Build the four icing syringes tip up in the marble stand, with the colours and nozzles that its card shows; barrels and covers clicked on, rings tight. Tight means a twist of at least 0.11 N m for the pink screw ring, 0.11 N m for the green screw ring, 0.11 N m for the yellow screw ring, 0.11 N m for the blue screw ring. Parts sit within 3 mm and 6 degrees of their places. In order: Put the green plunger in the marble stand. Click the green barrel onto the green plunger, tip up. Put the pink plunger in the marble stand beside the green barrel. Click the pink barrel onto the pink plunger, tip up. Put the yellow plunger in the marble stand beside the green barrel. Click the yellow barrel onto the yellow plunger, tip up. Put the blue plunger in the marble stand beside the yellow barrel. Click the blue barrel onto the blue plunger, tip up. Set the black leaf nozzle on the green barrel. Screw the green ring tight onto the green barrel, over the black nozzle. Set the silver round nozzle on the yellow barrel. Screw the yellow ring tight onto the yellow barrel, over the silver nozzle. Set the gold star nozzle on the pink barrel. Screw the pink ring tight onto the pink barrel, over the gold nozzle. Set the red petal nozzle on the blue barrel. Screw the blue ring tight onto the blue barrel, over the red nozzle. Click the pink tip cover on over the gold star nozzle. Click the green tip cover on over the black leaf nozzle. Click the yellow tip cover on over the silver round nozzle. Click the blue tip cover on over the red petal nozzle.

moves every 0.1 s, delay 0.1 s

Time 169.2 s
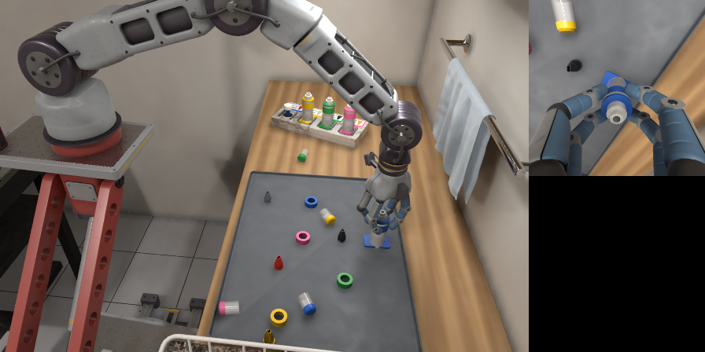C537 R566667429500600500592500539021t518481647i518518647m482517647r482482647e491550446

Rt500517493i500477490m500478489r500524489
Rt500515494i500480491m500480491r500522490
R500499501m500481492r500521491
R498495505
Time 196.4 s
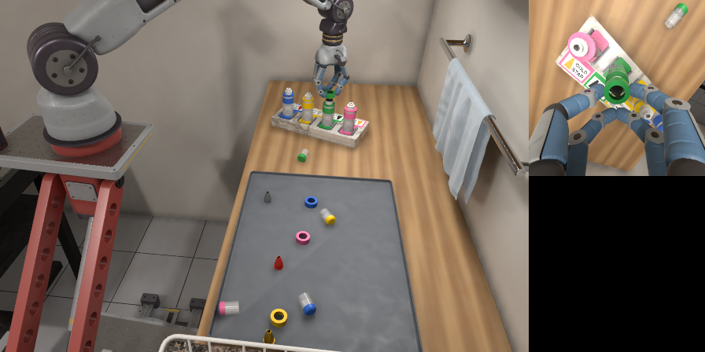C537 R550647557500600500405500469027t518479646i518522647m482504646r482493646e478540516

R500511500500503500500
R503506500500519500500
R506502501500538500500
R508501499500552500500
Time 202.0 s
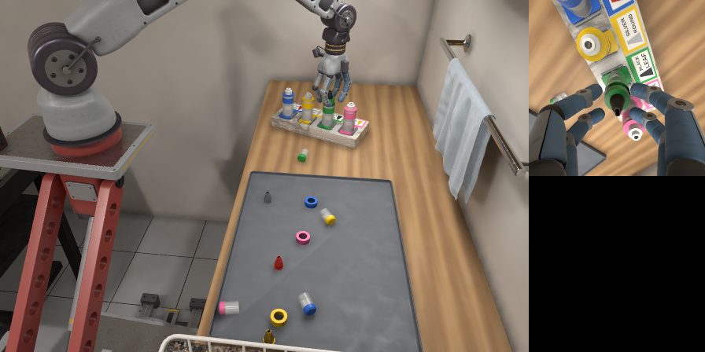C537 R551651552500600500572500569035t518474646i518525646m482525646r482475646e480541514

R502500503500440500500
R501500503500439500500
R500500503500439500500
R499500503500440500500
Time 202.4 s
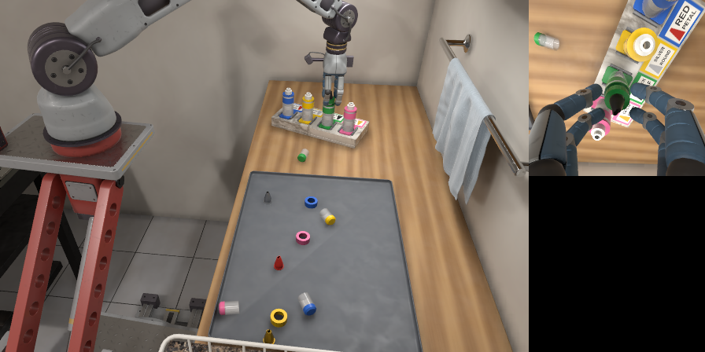C537 R552651553499600500494500600035t518474646i518525646m482525646r482475646e480543514

R499500503500440500500
R499500503501439500500
R498500502501439500500
R497500501500439499500
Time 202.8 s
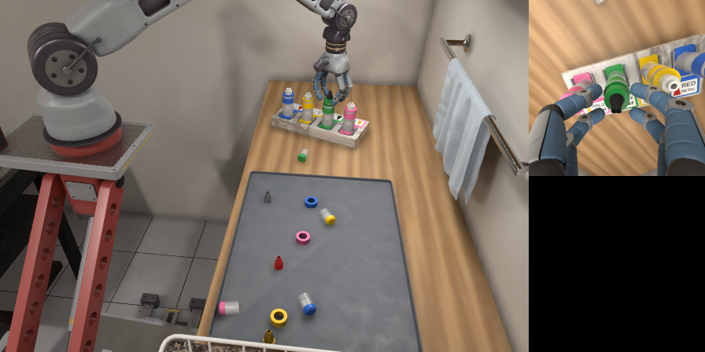C537 R552651554499600500420500560035t518474646i518525646m482525646r482475646e480543515

R497500501500441499500
R497499501500446500500
R498500500500455500500
R499500500500473500500
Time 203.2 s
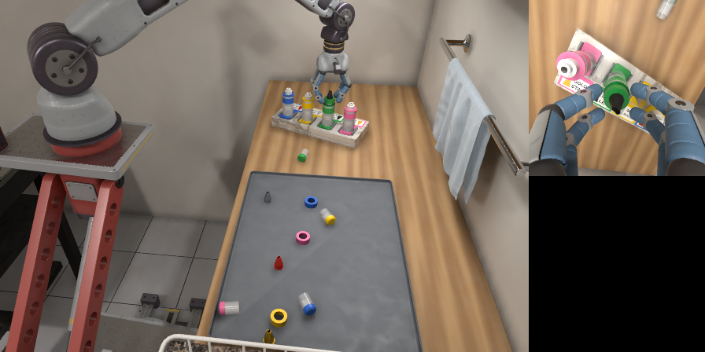C537 R550651555500600499401500483035t518474646i518525646m482525646r482475646e479542515

R500500499500489500500
R500500499500498500500
hold
Rt500501500i500499500m500499500r500501500
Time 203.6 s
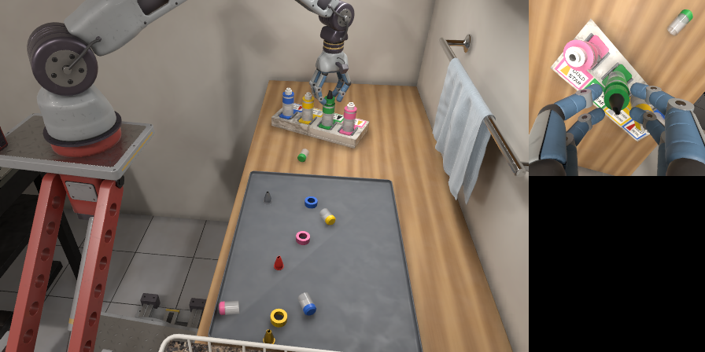C537 R550651555500600499405500467035t518474646i518525646m482525646r482475646e479542515

Rt500504500i500496500m500496500r500504500
R500500499t500504500
Rt500504500i500496500m500496500r500504500
Rt500504500i500496500m500496500r500504500
Rt500504500i500496500m500496500r500504500
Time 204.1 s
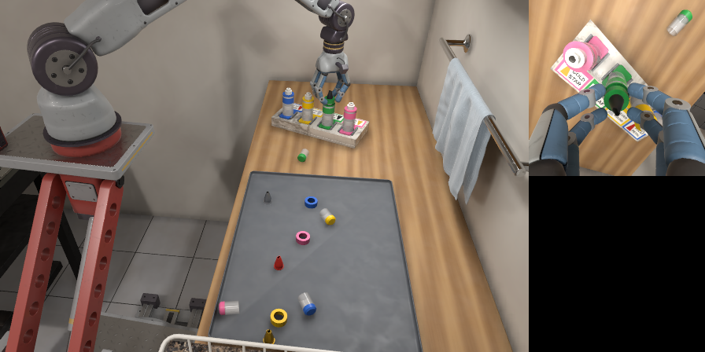C537 R550651554500600499405500468026t518479646i518521646m482521646r482479646e479542515

Rt500504500i500496500m500496500r500504500
Rt500499500i500496500m500496500r500504500
R500501500t500499500i500501500m500496500r500504500
Ri500501500m500496500r500504500
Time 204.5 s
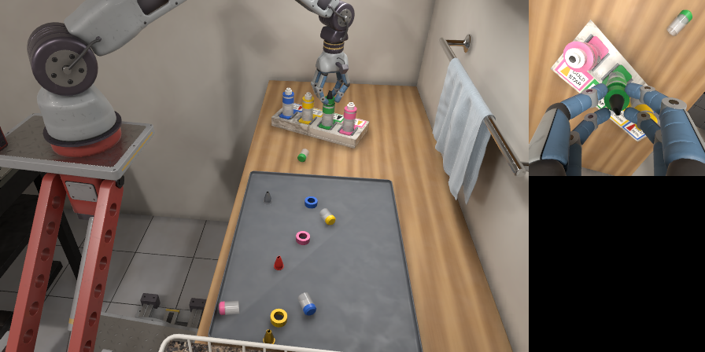C537 R550651554500600499405500468021t518481647i518518647m482516646r482484646e479542515

Rm500496500r500504500
Rm500496500r500504500
R500501500m500496500r500504500
Rm500496500r500504500
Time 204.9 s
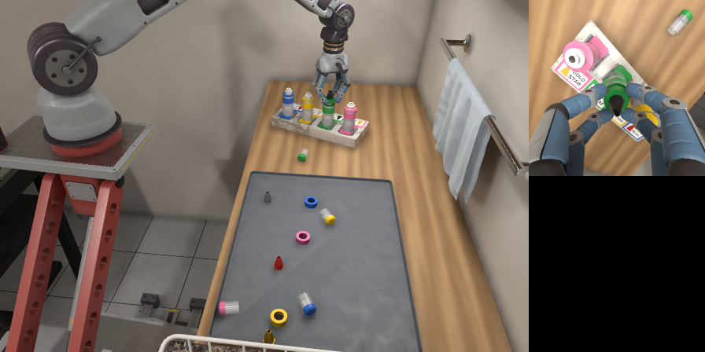C537 R550651554500600499405500468023t518480647i518519647m482512646r482488646e479542515

Rm500496500r500504500
Rm500495500r500505500
Rm500495500r500505500
Rt500504499i500495499m500496498r500504498
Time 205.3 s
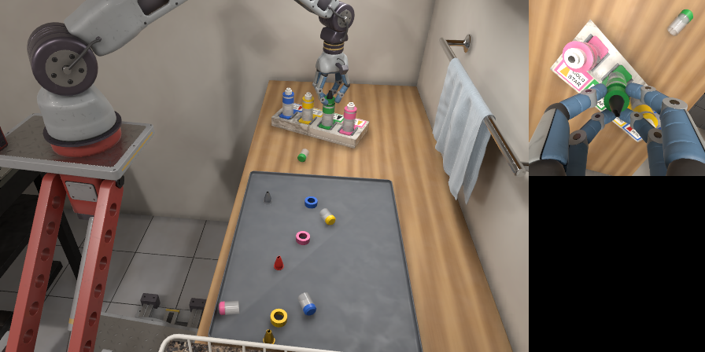C537 R550652554500600499405500468023t518480647i518519647m482507647r482493647e479542515

Rt500508498i500489497m500491496r500508496
R500500500500503500500m500491495r500509495
R501501500500519500500t500507497i500489496m500490495r500510495
R502501500500538500500t500508497i500488495m500488494r500512494
R502501500500552500500t500509496i500487495m500487493r500513493
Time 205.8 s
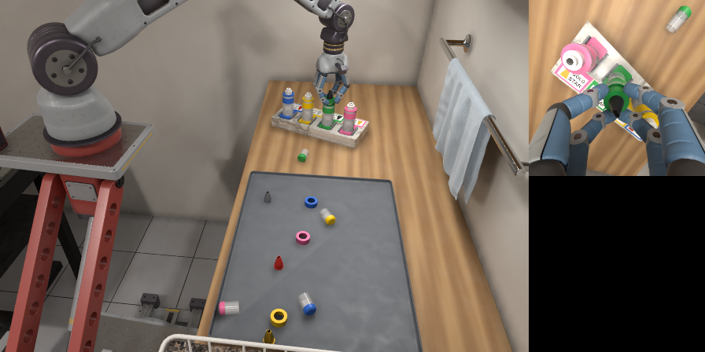C537 R550652554500600500403500478016t519483646i518515646m482506646r482494646e479542515

R502500499500558500500t500510497i500487495m500485493r500514493
R502500499500560500500t500511496i500485494m500484492r500516492
R502500499500561500500t500512495i500483492m500482490r500518490
R502500498500561500500i500482492m500481490r500519490
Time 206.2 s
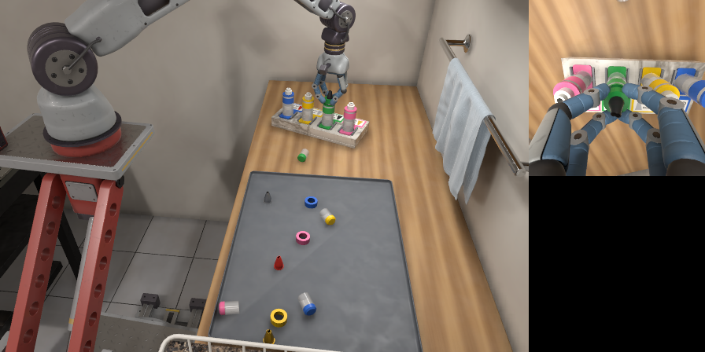C537 R551652554500600500416500554014t519485646i518515645m482506646r482495645e480543515

R502500498500561500500t499512495i500481492m500480490
R501500497500561500500r500519490
R501500497500561501500
R500500497500561501500
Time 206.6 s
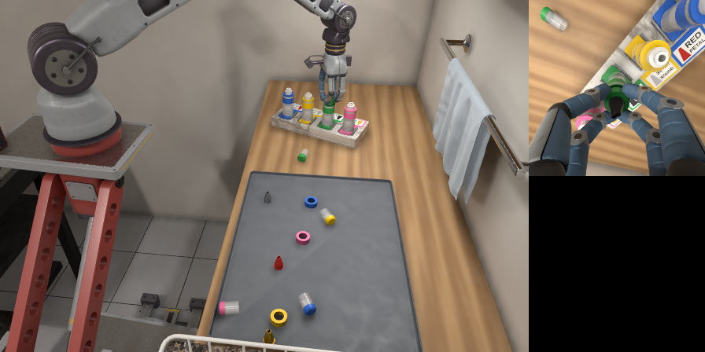C537 R552652553500600500487500599013t519485645i518514645m482505646r482495645e480543514

R500500498500561500500
R499500498499561500500
R498500498500561500500
R498501499500561500500
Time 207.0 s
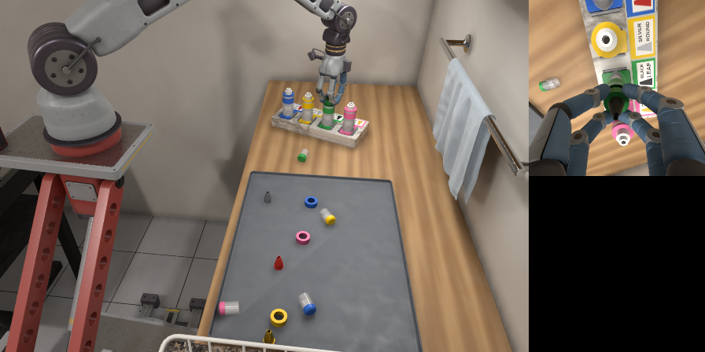C537 R552652553500600500568500573013t519485645i518514645m482505646r482495645e480542514

R498500499500561501500
R498500500500560501500
R497500500500560500500
R497500501499561500500
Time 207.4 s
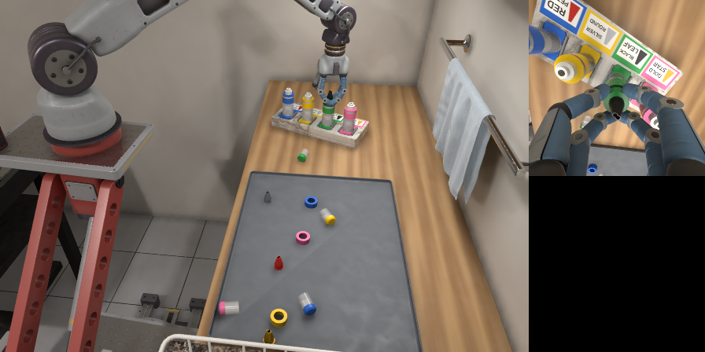C537 R551652552499600501600501495013t519485645i518514645m482504645r482496645e480542514

R498500501500561501500
R498501502500561501500
R498500502500561500500
R499501503499561500500
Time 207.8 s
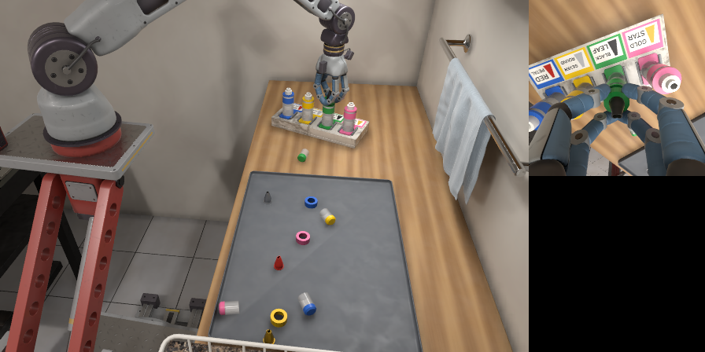C537 R550652552500600501560501420013t519485645i518514645m482504645r482497645e479541514

R499500503500561500500
R500500503500561501500
R500500502500560501500
R501501502500554500500
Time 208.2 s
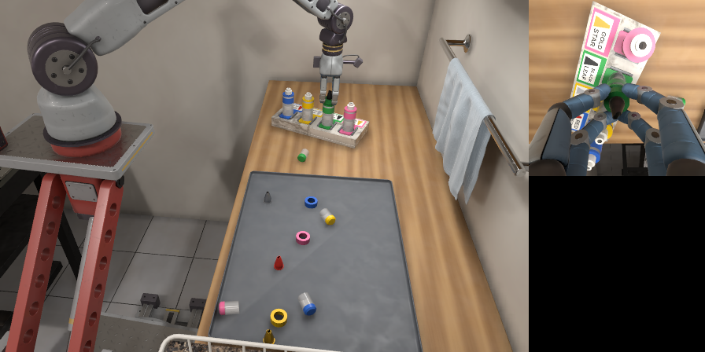C537 R550652553500600501477501403013t519485645i518514645m482504646r482497645e479541514

R501501501500545500500
R500500501500528500500
hold
hold
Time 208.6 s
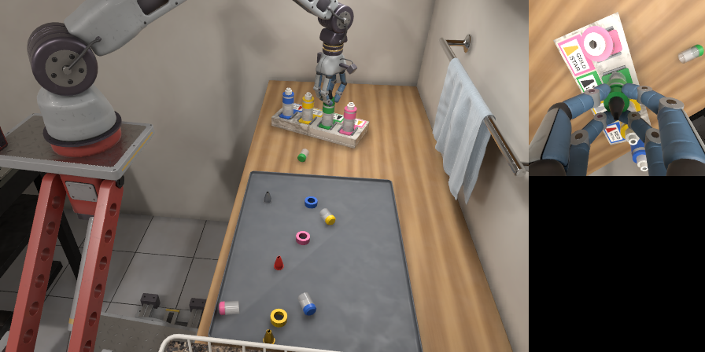C537 R550652554501600500424501435013t519485645i518514645m482504646r482496645e479541515

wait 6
Rt500506498i500491497m500490496r500509496
Rt500501500i500499500m500499500r500501500
R500499500t500499500i500501500m500501500r500499500
R500499500
R500499500t500500499i500500499m500502500r500499500
R500498500500498500500t500499500i500501500m500502500r500498500
